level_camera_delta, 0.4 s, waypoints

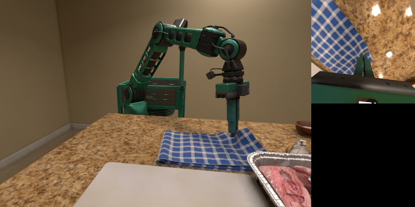R 274 253 615, 7 99 -10, 82 1 58, 4. Camera 1207, 0 25 97, 100 0 0

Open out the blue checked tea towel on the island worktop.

R430430510492475496496
